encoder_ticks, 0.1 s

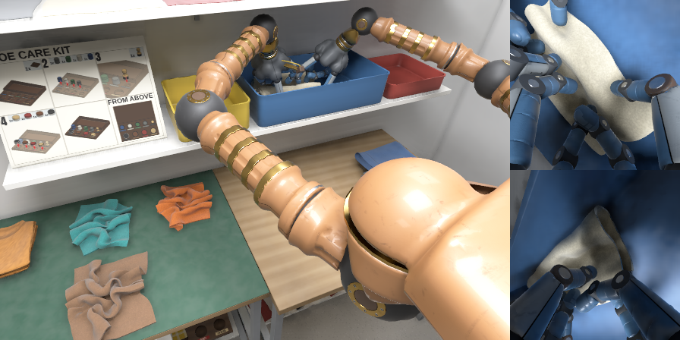R joints 31 90 -76 74 86 -69 -143, 933 -90 395, 42 38 -82, -89 0 -45, 33, tips 0 -9 179, -20 0 142, -1 43 178, -47 0 179. L joints 27 96 -83 71 90 -65 41, 939 45 397, 42 -35 -84, -89 0 -45, 34, tips 0 44 179, 48 0 179, 0 -9 179, 20 0 142. Torso joints 345. Base. Camera -96 506 920, 72 -27 -64, -34 -94 1
2403,3077,1186,2892,3028,1262,422,33,0,-9,179,-20,0,142,-1,43,178,-47,0,179,2352,3143,1101,2859,3073,1305,2511,34,0,44,179,48,0,179,0,-9,179,20,0,142,345,0,0,2048

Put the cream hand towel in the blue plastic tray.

2401,3076,1186,2887,3026,1263,419,34,0,-9,179,-20,0,142,0,45,179,-47,0,179,2349,3142,1100,2854,3071,1307,2508,35,0,45,179,47,0,178,0,-9,179,20,0,142,345,0,0,2048
